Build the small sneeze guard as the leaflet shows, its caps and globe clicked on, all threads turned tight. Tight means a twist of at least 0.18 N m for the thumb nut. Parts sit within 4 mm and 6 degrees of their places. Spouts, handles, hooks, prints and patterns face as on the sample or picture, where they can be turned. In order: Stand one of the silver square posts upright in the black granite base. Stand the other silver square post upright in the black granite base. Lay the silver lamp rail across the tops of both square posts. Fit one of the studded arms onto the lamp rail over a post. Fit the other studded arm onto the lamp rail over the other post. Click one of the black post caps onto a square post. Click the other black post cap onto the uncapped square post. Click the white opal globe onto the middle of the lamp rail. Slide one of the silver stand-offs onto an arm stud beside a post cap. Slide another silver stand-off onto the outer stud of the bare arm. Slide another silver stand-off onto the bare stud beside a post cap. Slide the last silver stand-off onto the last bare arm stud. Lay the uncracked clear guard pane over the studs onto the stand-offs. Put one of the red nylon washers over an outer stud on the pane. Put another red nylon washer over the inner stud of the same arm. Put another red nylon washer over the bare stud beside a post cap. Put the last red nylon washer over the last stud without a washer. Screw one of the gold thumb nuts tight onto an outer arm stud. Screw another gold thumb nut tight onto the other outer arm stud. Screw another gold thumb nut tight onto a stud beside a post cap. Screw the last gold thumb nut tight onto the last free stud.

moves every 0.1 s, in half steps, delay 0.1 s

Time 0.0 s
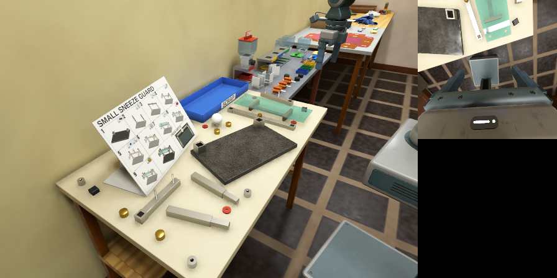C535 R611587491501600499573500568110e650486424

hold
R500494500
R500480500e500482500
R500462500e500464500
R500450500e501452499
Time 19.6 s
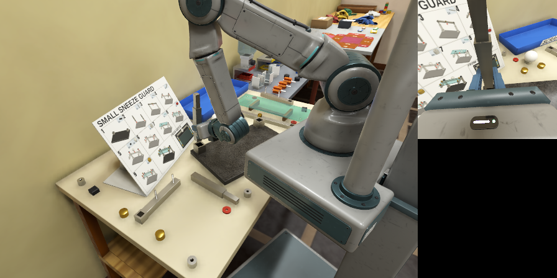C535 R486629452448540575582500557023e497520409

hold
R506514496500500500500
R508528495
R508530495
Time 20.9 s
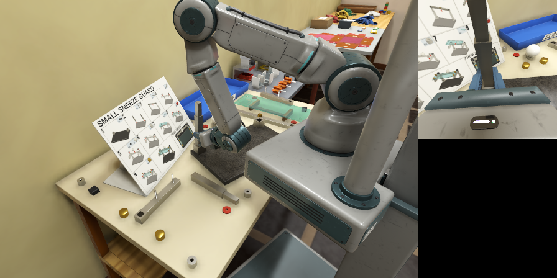C535 R487638452447540575582500557023e492530409

R502518501
hold
hold
hold
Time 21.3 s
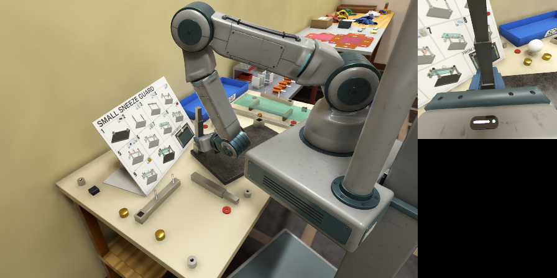C535 R487642452447541575582500557023e491534410

R502500501500500500517
hold
hold
hold
hold
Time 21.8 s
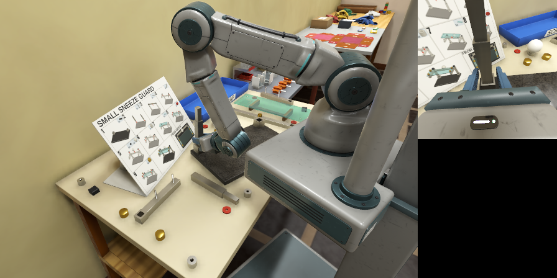C535 R488642452447541575582500557040e491534410

hold
hold
hold
R514482482
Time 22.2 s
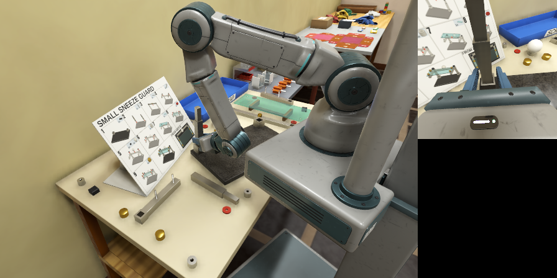C535 R488642452448541575582500557040e491534410

R525464463
R527458452493504506500
R521468457485510511500
R508484467476518519500
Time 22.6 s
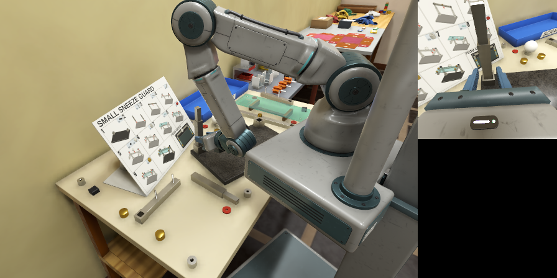C535 R491636446448541575582502557040e492529407

R497498475468522526500
R491506479465524529500
R488508480463524529500
R488508480463524529500
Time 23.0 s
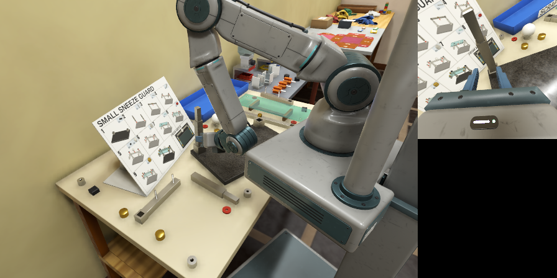C535 R491635439451549572587530538040e496522412

R490508481463526529500
R490510481463526529500
R491510479463528529500
R493510480463528529500
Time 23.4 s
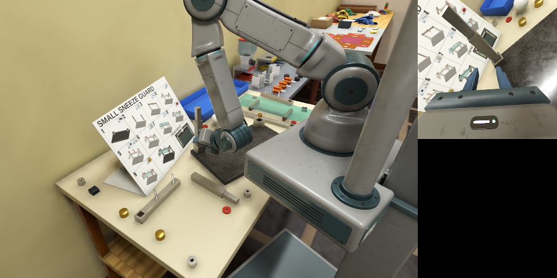C535 R489637435453557567583555511040e499520419

R493508480466528528500e518498543
R495508479467530526500e516500541
R495510479467530526500
R497510480465532525500
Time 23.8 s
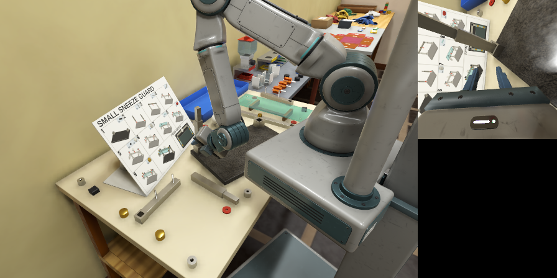C535 R488638431455564563572567483040e502519425

R500510478465532523500
R500508478465534523500
R502508479468534522500
R503510480468536522500
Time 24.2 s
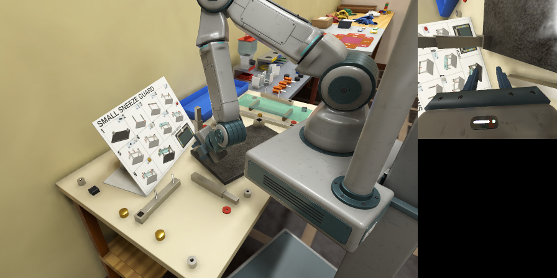C535 R487640426458571557552570451040e505520432

R504510478469536520500
R504508478467538519500
R506508479468538517500
R508510479469538518500
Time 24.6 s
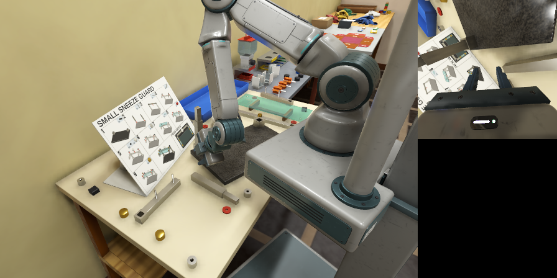C535 R488642421462578550521560423040e509523441

R507510477470540516500
R507508477470540516500
R509508478470540516500e520526542
R511508478471540514500
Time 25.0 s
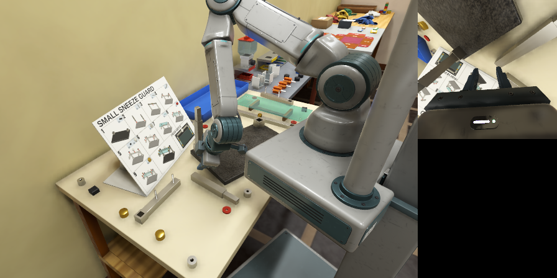C535 R490644417465584543491542410040e512528448

R511508478471542514500
R509508478471542514500
R510508478471542514500
R511508478472540513500
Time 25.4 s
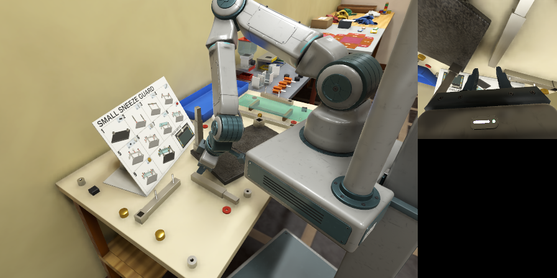C535 R491646412468588535460521411040e517534456

R510508480474538511500
R506506483479530509500
R504504489487520506500
R502502494492512503500
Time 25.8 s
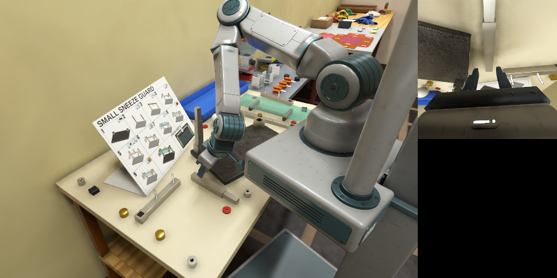C535 R493647408469591527438503421040e520539461

R501502496
hold
hold
hold
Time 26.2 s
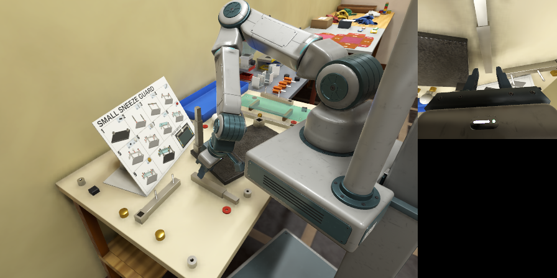C535 R493647408469591527435500424040e520540462

R501516498
R501534498e492538505
R501544498500498500500
R503544499
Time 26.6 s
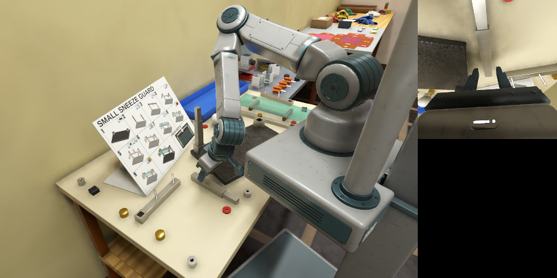C535 R493653407469591526436500423040e519546462

R503540499
R500534500
R500520500
hold
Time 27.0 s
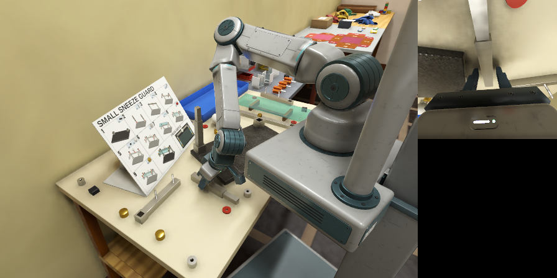C535 R494660407469591526436500423040e517552462

R500500500
R500500500500500500460
hold
hold
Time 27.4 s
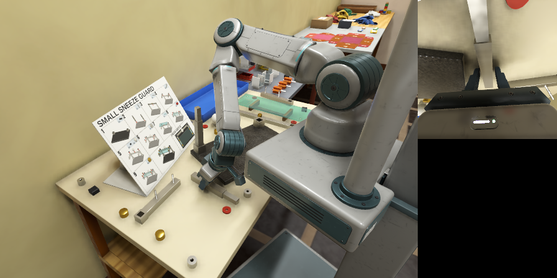C535 R494660407469591526436500423023e517553462

hold
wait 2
R497472503502498501500
R492442510505492498500
R482420525513478494500
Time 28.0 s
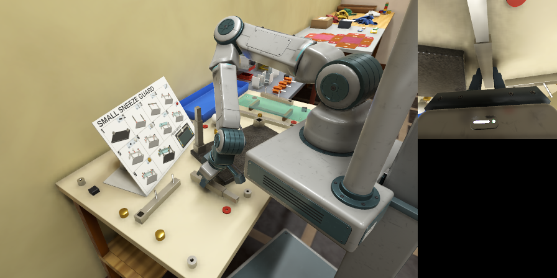C535 R493655408468591527438502422023e518547461

R472414540523466492500
R462410548527460491500
R460410549528458489500e536380467
R463410552530458490500
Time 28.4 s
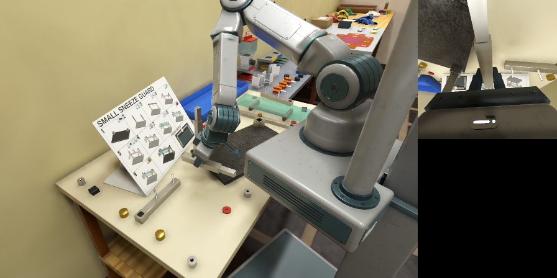C535 R486637417466588534462520410023e523522456

R468412556530458488500
R473412554530458488500
R479412554531458486500
R488412558532458484500e566410451
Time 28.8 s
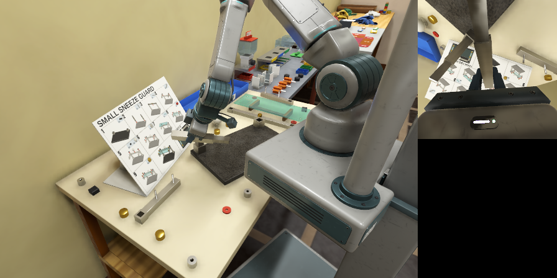C535 R481621427463584540488539409023e531505449

R494412560532460484500
R500414560532462483500
R506418562532462483500
R515430568533462481500
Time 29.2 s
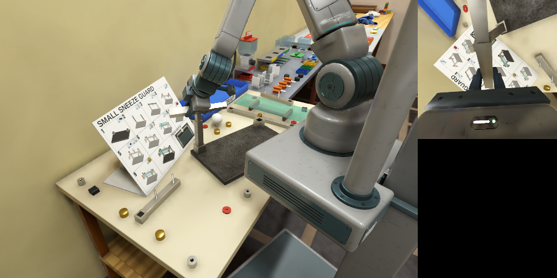C535 R480602441459578548522560423023e549484435

R524446576533462481500
R537468583534464479500
R547490589534466479500e538492508
R555512592531470480500e531510536
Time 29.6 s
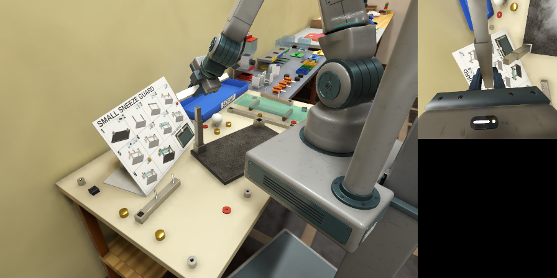C535 R487594457456571555549570448023e559478429

R560526594529474481500e527520553
R562534590529474481500e526528559
R562534590529474481500e529532563
R562534588529476481500e532534562
